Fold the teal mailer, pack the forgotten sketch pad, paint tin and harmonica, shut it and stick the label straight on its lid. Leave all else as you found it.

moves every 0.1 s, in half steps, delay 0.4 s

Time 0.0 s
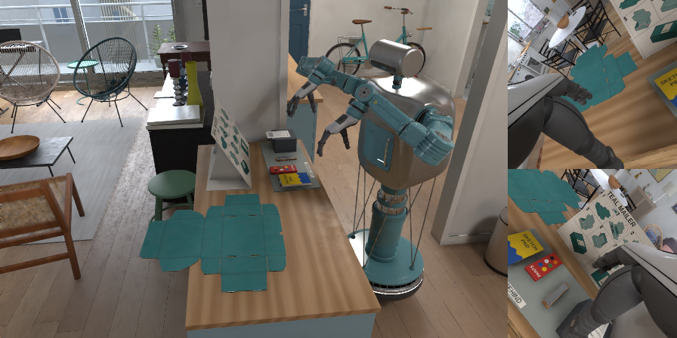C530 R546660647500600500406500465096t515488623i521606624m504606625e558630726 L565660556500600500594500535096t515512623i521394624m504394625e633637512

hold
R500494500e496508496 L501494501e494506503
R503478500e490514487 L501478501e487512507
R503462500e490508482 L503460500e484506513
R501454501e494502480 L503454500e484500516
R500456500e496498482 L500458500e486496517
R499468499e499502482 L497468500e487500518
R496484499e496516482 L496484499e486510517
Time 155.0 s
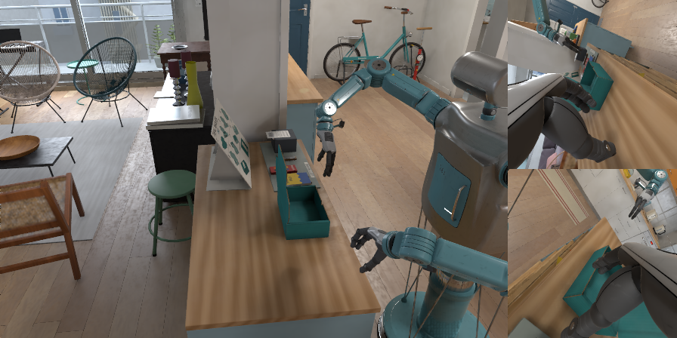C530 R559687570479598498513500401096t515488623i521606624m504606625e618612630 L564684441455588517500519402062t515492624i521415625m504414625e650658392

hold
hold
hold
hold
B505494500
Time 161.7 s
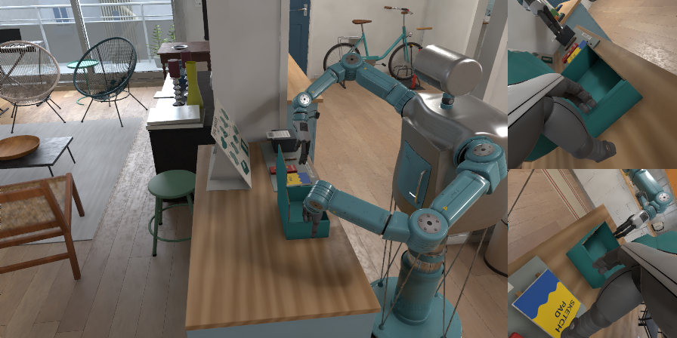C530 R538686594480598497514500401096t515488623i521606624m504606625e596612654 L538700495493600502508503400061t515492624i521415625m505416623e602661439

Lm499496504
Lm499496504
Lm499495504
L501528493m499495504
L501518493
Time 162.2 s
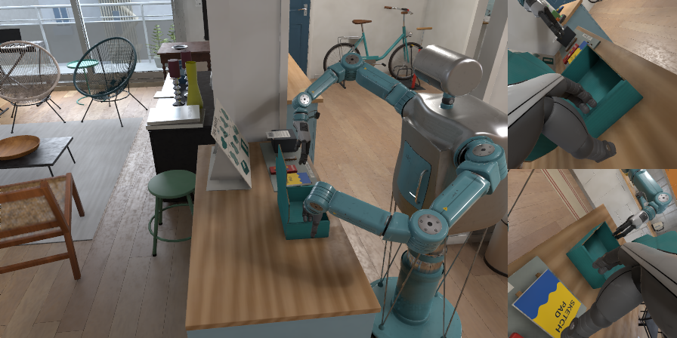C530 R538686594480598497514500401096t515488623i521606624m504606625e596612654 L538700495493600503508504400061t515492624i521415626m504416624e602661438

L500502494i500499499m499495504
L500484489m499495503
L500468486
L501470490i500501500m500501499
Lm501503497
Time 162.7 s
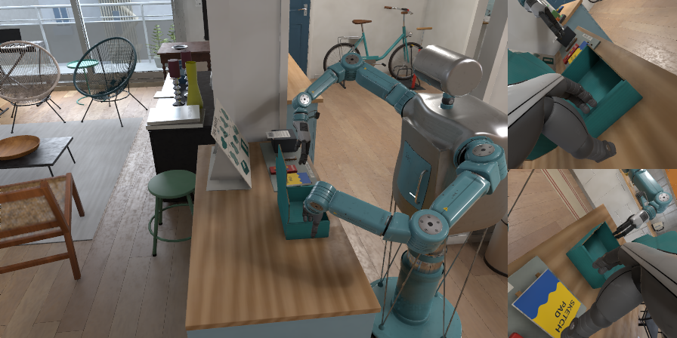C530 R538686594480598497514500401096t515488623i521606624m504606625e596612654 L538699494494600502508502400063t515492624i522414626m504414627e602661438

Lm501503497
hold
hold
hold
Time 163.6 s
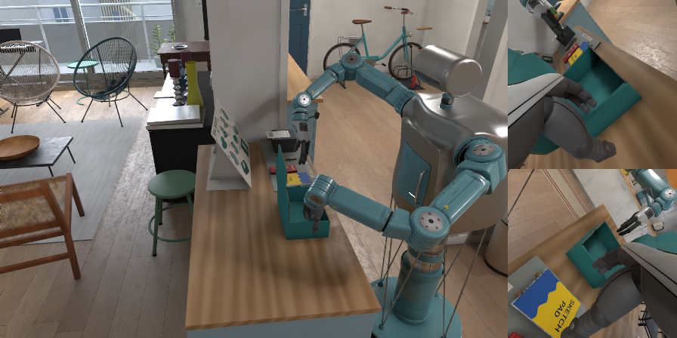C530 R538686594480598497514500401096t515488623i521606624m504606625e596611654 L538694492495600499508500400062t515492624i521415625m504414625e602658437

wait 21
R499538501501500493500t500502501i500499501m500498500e486532500 L510478459503500508500
R499574501501500487500e475562500 L520458418507502518500
R500582500501500490500m500499500e476568501 L524462408513502530500
R499570499 L523476418516502538500
R500542500 L525482421518504544500
R500512500e500516503 L524482425518504544500
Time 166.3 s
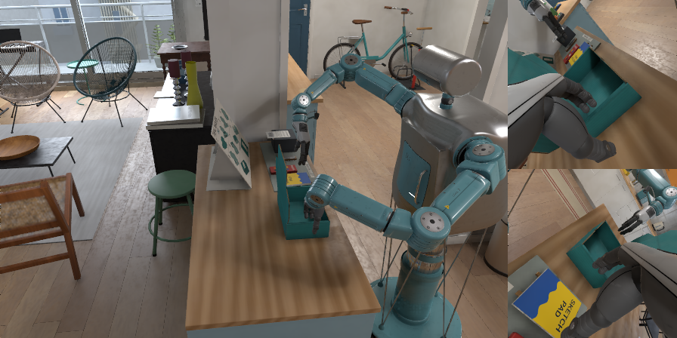C530 R538692595483599498514500401096t515488623i521605625m504605625e593618654 L539691486490600501508502400062t515492624i521415625m504414625e607657431

L514490452510502527500
L503498483501500510500
L497500500
hold
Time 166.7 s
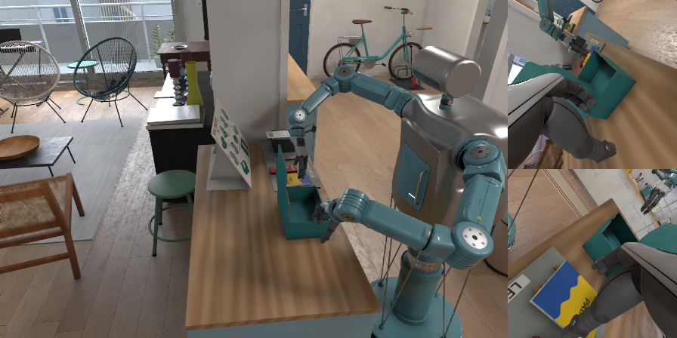C530 R538704594486599498514500401096t515490624i521603625m504604625e591626654 L544685469462591513503516401062t515492624i521415625m504414625e628658417

hold
hold
hold
R501500499
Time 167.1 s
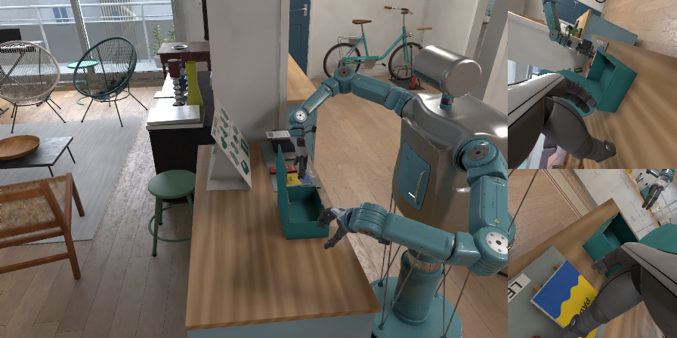C530 R538704595486599498514500401096t515490624i521603625m504604625e591626654 L544684465454588516501518402062t515492624i521415625m504414625e631658416

hold
hold
hold
R500516500
R500532497500502500500e494530500
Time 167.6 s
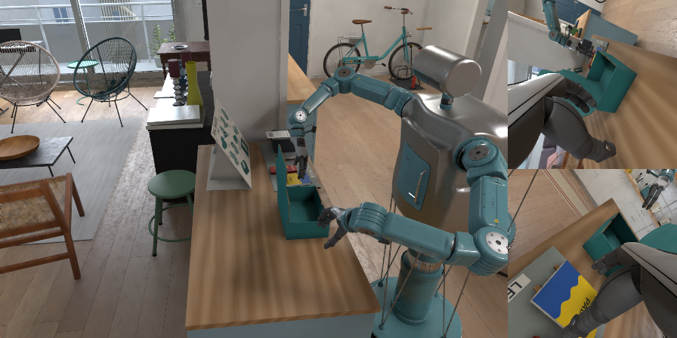C530 R538704594486599498514500401096t515490624i521603625m504604625e591626654 L544684465455588516501518402062t515492624i521415625m504414625e630658416

R500538497
R500536500500502500500
R500528500
R500524500
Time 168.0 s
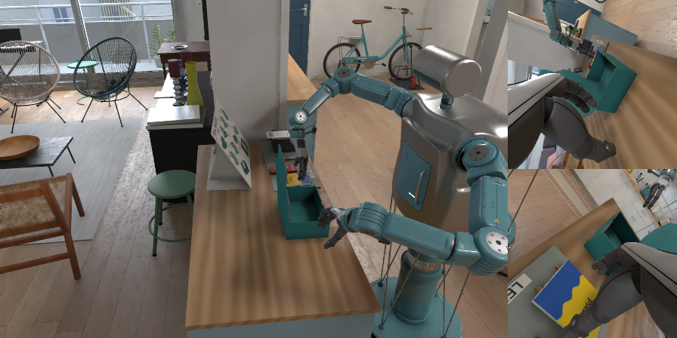C530 R538707594486599499514500401096t515490624i521603625m504604625e591629654 L544684465455588516501518402062t515492624i521415625m504414625e630658416

hold
R500504500
hold
hold
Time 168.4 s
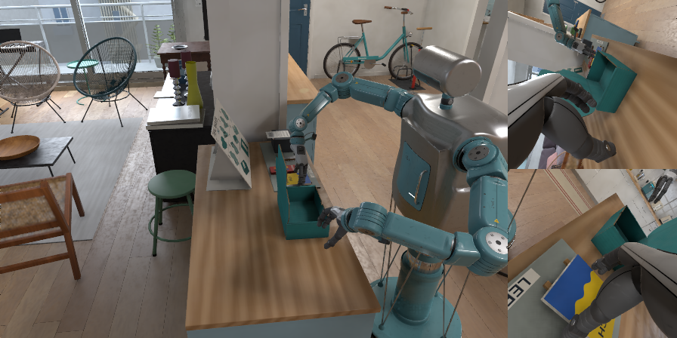C530 R538714594486599499513500401096t515490624i521603625m504604625e590632654 L544684465455588516501518402062t515492624i521415625m504414625e630658416

Rt500504501i500497500m500495500
Ri500497500
Rt500506501i500499500m500495500
Rt500501500i500505498m500495500
Rm500495500
Rm500495500
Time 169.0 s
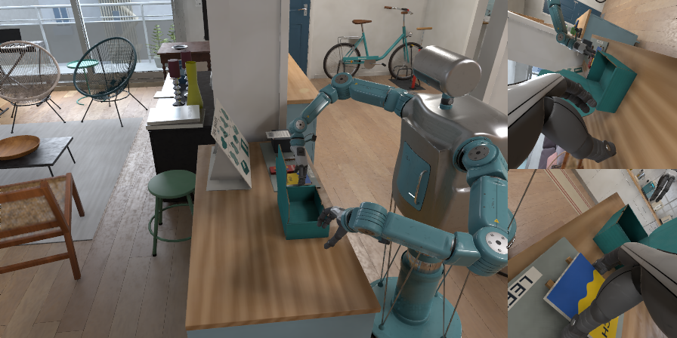C530 R538714594486599499513500401094t515492624i521599626m504602625e590633654 L544684465455588516501518402062t515492624i521415625m504414625e630658416

Rt500502501m499500500
Rt500508502i500501500m500499500
Rt500515502i500497501m500497500
Rt500518502i500493502m500494500
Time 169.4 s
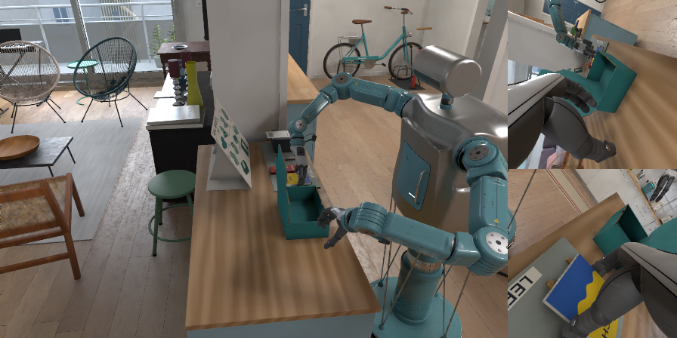C530 R538714594486599499513500401091t516492624i521599626m504596625e590633654 L544684465455588516501518402062t515492624i521415625m504414625e630658416

Ri500492502m500492500
Rt499514502
hold
hold
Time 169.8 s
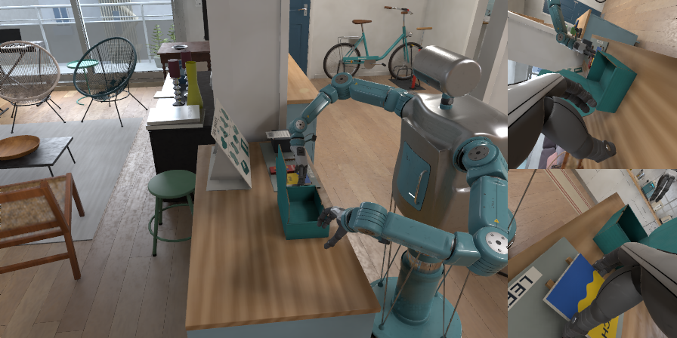C530 R538714594486599499513500401087t516496625i520600626m504597625e590633654 L544684465455588516501518402062t515492624i521415625m504414625e630658416

R500494500
R500484500
R500474500
R500472500
R500452500e510490510
R500418500
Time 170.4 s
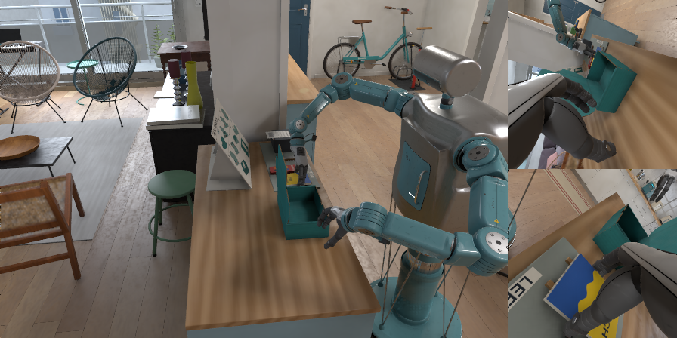C530 R538713594486599499513500401087t515496625i521598627m504597625e590632654 L544684465455588516501518402062t515492624i521415625m504414625e630658416

R496408496500504500500
R487426490500506500500
R486456463499506499500
R494484424
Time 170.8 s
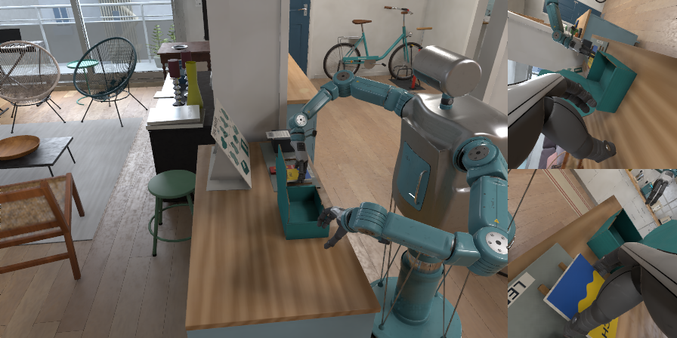C530 R538704594486599499513500401087t515496625i521598627m504597625e593628656 L544684465455588516501518402062t515492624i521415625m504414625e630658416

R504500391
R509504376
R507502371
R507502371
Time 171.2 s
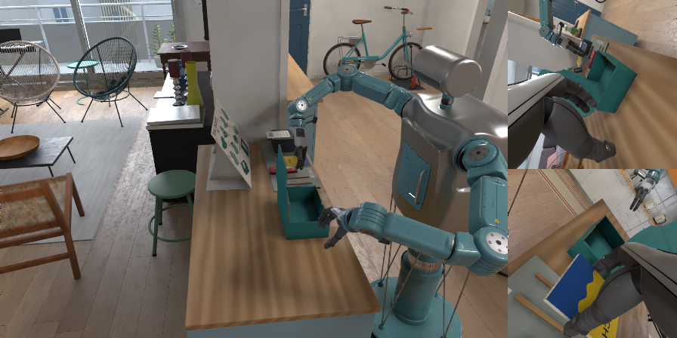C530 R536691588486599499509500400087t515496625i521598627m504597625e590623652 L544684465455588515501518402062t515492624i521415625m504414625e630658416

R509502370
R509504370
R507502371
R507502371
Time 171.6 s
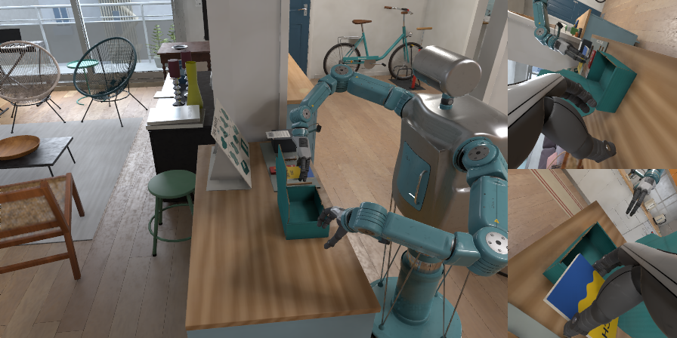C530 R537691561487599499509500400087t515496625i521598627m504597625e580619635 L544684465455588515501518402062t515492624i521415625m504414625e630658416

R507502400
R503500452
R500498492
hold
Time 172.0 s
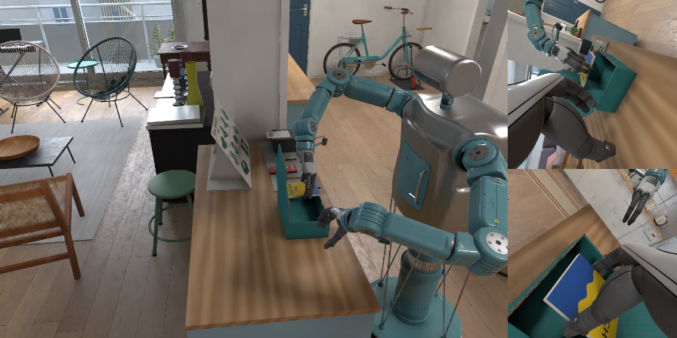C530 R539692533487599499509500400087t515496625i521598627m504597625e573618612 L544684465455588515501518402062t515492624i521415625m504414625e630658416

hold
hold
hold
R497500503
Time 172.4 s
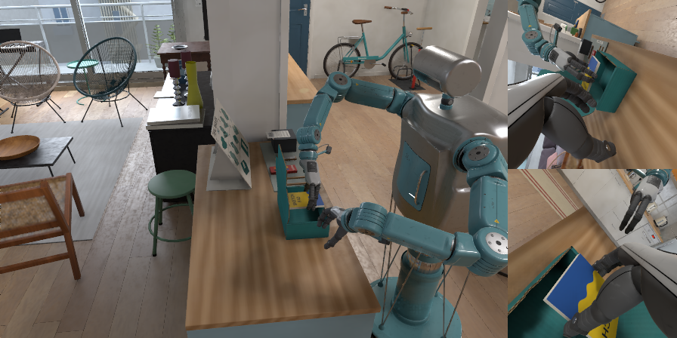C530 R540692523487599499509500400087t515496625i521598627m504597625e572618606 L544684465455588515501518402062t515492624i521415625m504414625e630658416

hold
hold
R500500500
hold
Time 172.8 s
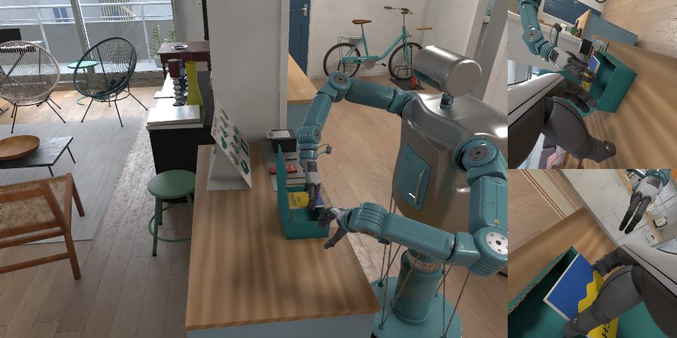C530 R540692524486599499509500400087t515496625i521598627m504597625e572618607 L544684465455588516501518402062t515492624i521415625m504414625e630658416

R500506500
R497534500
R493566499501502501500t501514501m501493500
R493580499
R497576500
R500562503
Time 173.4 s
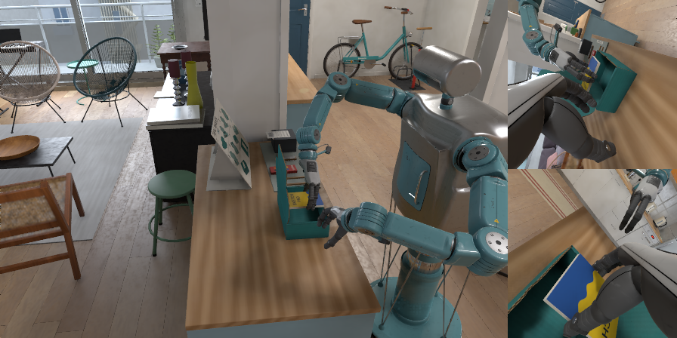C530 R539694524486599499509500400087t515496625i521598627m504597625e572620606 L544684465455588516501518402062t515492624i521415625m504414625e630658416

R501548501
R501534499
R501524499
R500512500
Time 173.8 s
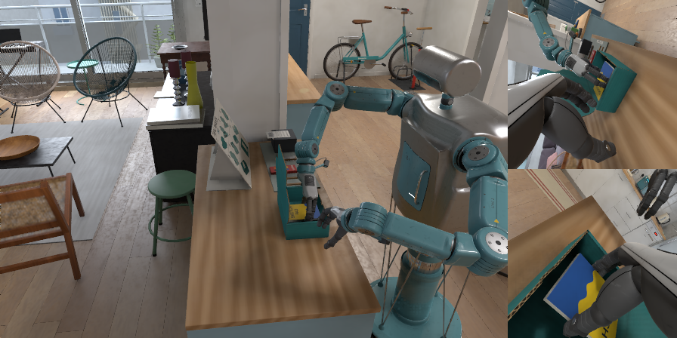C530 R538710524486599499508501400086t516496625i521598627m505596625e570630603 L544684465455588516501518402062t515492624i521415625m504414625e630658416

hold
hold
Rt500510502i499495501m500495500
Rt500503500i500498500m500498500
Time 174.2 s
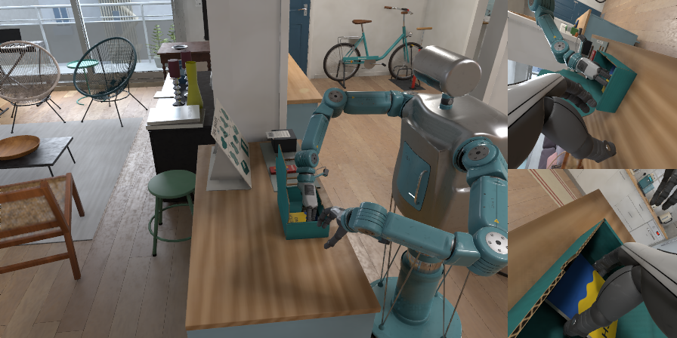C530 R538716524486599499508500400086t516496625i521598627m505596625e570634603 L544684465455588516501518402062t515492624i521415625m504414625e630658416

Rt500499500i500501500m500501500
Ri500502499m500502500
Rt500500501m500503500
Rt500499500m500503500
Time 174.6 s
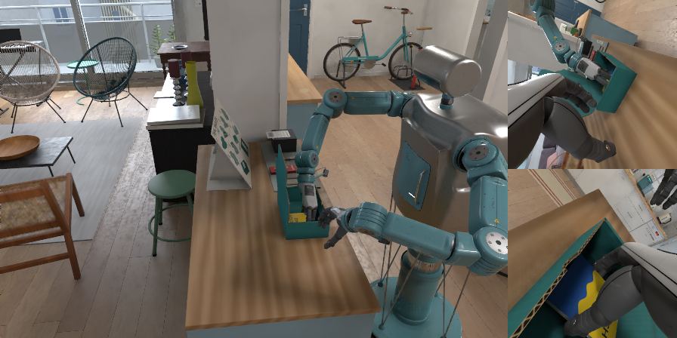C530 R538717524486599499508500400087t516495625i521598627m505596625e570634603 L544684465455588516501518402062t515492624i521415625m504414625e630658416

Rt500498500m500505500
Ri500503499
Rt500498500i501504499m500502500
Ri501505499
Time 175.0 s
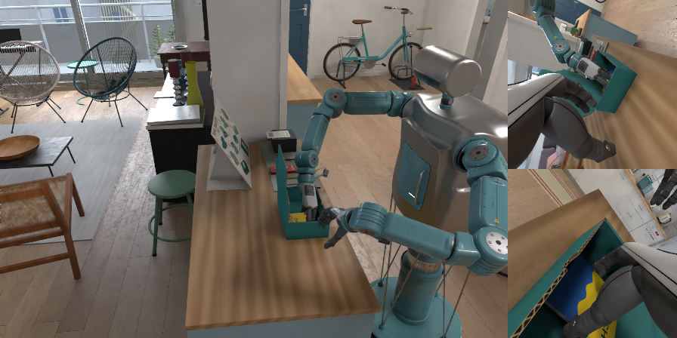C530 R538717524486599499508500400091t516492624i521598627m505598625e570634603 L544684465455588516501518402062t515492624i521415625m504414625e630658416

hold
Rt500501500
Ri500502499
hold
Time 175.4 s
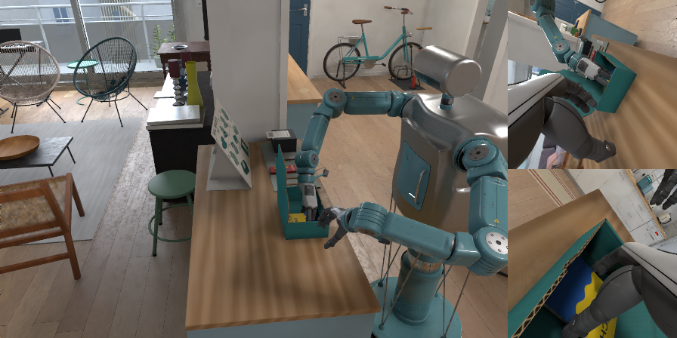C530 R538717524486599499508500400096t516489624i520598626m505602625e570634603 L544684465455588516501518402062t515492624i521415625m504414625e630658416

hold
hold
Ri501500500
hold
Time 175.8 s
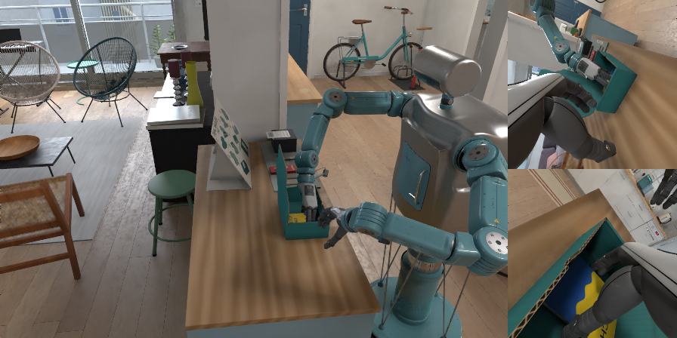C530 R538717524486599499508500400096t516491624i521601625m505603625e570634603 L544684465455588516501518402062t515492624i521415625m504414625e630658416

Ri500499500m500498500
hold
Ri500499500
Ri500498500
Ri500496501m501499501
Ri500493502
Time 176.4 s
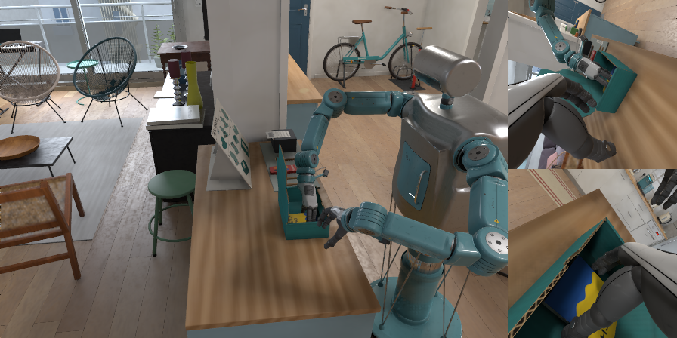C530 R538717524486599499508500400096t516490623i521601625m504602625e570634603 L544684465455588516501518402062t515492624i521415625m504414625e630658416

Ri500492502m501500500
Ri500491502
R499504501i500490502m500501500
Ri500490502
Ri500490502m499501500
Ri500490501
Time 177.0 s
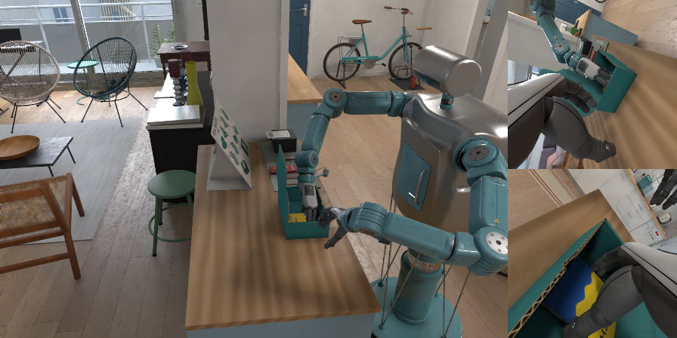C530 R538716523486599499508500400094t516490623i521597626m505601626e570634603 L544684465455588516501518402062t515492624i521415625m504414625e630658416

hold
hold
Ri500493501
Ri500493501
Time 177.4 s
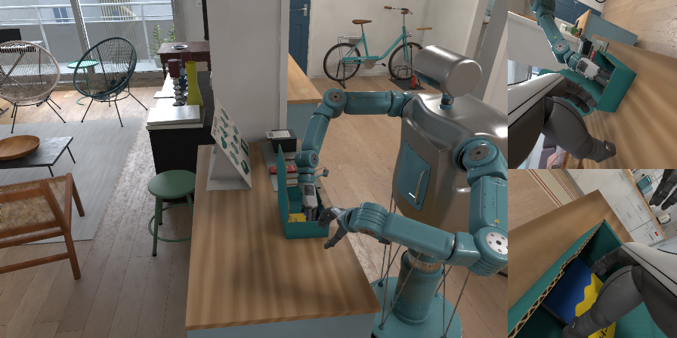C530 R538716523486599498508499400093t516490623i521594627m505602626e570634603 L544684465455588516501518402062t515492624i521415625m504414625e630658416

Rt501502501
Rt501503501
hold
hold
Rt500504501
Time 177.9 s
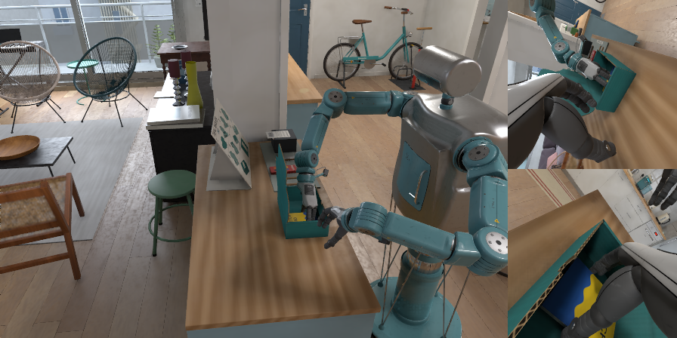C530 R538716523486599498508499400093t516488623i520591628m505602626e570634603 L544684465455588516501518402062t515492624i521415625m504414625e630658416

hold
Rt500505501
hold
Rt500506501i500494501
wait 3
Ri500494500
Ri500495500
hold
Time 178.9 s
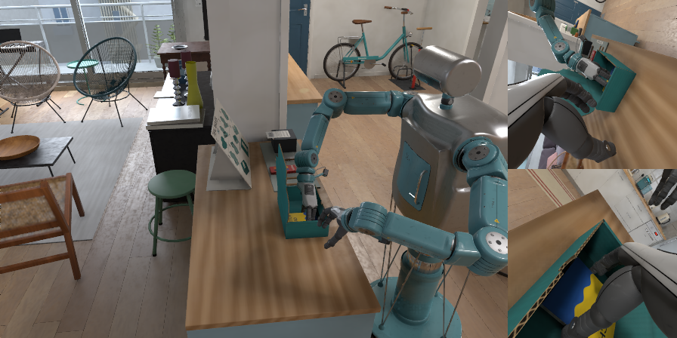C530 R538716524486599498508499400092t516490623i521592628m505602626e570634603 L544684465455588516501518402062t515492624i521415625m504414625e630658416

hold
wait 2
R500502500i499494501
R501484501i499493501
R503462500
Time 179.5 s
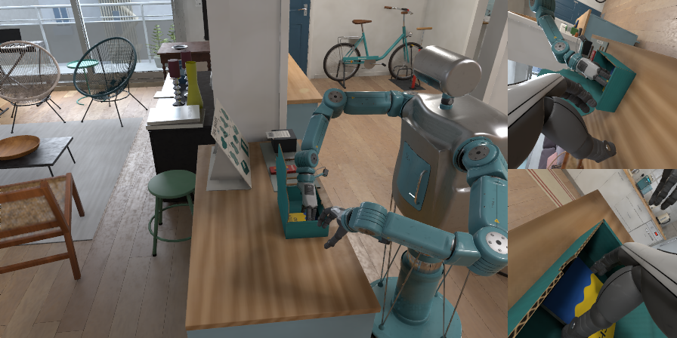C530 R538716524486599498508499400091t516491623i521592627m505602626e570634603 L544684465455588516501518402062t515492624i521415625m504414625e630658416

R501446499i500493501
R501448499
R501468499t500501500i501500500m500501500
Rt499496500i501514498m500503500 L500502500
Rt499495500i501517497
